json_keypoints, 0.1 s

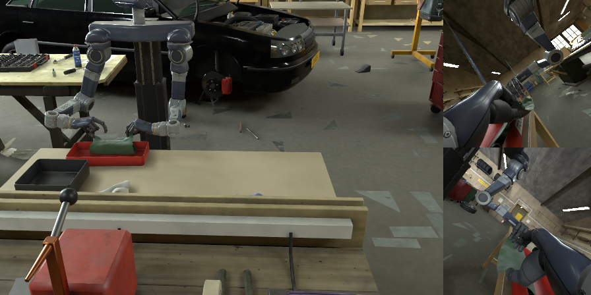R 324 -175 895, -4 64 -77, -5 77 64, 45, tips 15 17 124, 24 77 126, 6 77 125, -10 40 66, -21 39 59. L 319 -31 892, -6 -77 -64, 4 64 -77, 0, tips 14 -41 126, 24 -49 125, 6 -48 126, -10 -43 56, -22 -42 51. Base. Camera 2271 531 1744, -90 -5 -43, -5 100 -1
{"right": {"points": [329.4, -251.4, 987.2, 326.0, -199.5, 874.2, 322.7, -149.6, 916.1], "thumb": [15.0, 16.8, 124.4], "index": [23.5, 77.1, 125.6], "middle": [6.5, 77.0, 125.4], "ring": [-10.0, 40.0, 66.0], "little": [-21.0, 39.1, 59.4]}, "left": {"points": [326.6, 60.4, 968.5, 319.8, -25.0, 883.9, 318.9, -37.8, 899.3], "thumb": [14.4, -41.3, 125.8], "index": [24.0, -49.0, 125.3], "middle": [6.5, -48.0, 125.6], "ring": [-9.7, -43.0, 55.9], "little": [-21.9, -42.2, 50.9]}, "base": [0.0, 0.0, 0.000]}

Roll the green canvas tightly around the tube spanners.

{"right": {"points": [328.4, -251.0, 988.3, 325.3, -199.4, 875.2, 322.1, -149.2, 917.2], "thumb": [14.8, 16.9, 124.4], "index": [23.9, 77.5, 125.3], "ring": [-10.1, 40.1, 65.7], "little": [-21.5, 39.2, 58.9]}, "left": {"points": [326.5, 60.4, 968.6, 319.7, -25.0, 884.0, 318.8, -37.8, 899.4], "thumb": [18.2, -73.3, 111.8], "index": [19.1, -34.3, 119.4], "middle": [4.4, -35.1, 117.9], "ring": [-9.8, -43.2, 55.7], "little": [-21.6, -42.2, 51.0]}}
